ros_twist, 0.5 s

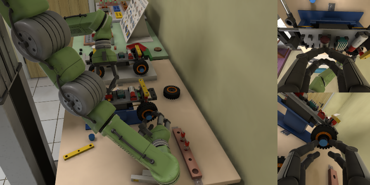R 439 -183 79, 8 98 -18, 76 6 65, 25, tips 18 -20 147, 18 21 147, -18 19 146, -18 -19 146. L 285 -80 173, 1 -57 -82, 100 1 0, 0, tips 18 8 147, 18 -4 144, -18 -5 147, -18 7 147. Base. Camera 281 -809 670, 14 80 -58, 99 -17 0

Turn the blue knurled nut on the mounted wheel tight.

right_twist: {linear: {x: 0.009, y: 0.002, z: 0.031}, angular: {x: -0.18, y: -1.93, z: 0.28}}
right_gripper: {position: 0.017}
right_thumb: {thumb_x: 0.001, thumb_y: 0.009, thumb_z: 0.000}
right_index: {index_x: 0.000, index_y: -0.010, index_z: 0.000}
right_middle: {middle_x: 0.000, middle_y: -0.007, middle_z: 0.001}
right_ring: {ring_x: 0.000, ring_y: 0.009, ring_z: 0.001}
left_twist: {linear: {x: 0.000, y: 0.000, z: 0.000}, angular: {x: 0.00, y: 0.00, z: 0.00}}
left_gripper: {position: 0.000}
left_thumb: {thumb_x: 0.000, thumb_y: 0.000, thumb_z: 0.000}
left_index: {index_x: 0.000, index_y: 0.000, index_z: 0.000}
left_middle: {middle_x: 0.000, middle_y: 0.000, middle_z: 0.000}
left_ring: {ring_x: 0.000, ring_y: 0.000, ring_z: 0.000}
cmd_vel: {linear: {x: 0.000, y: 0.000}, angular: {z: 0.000}}
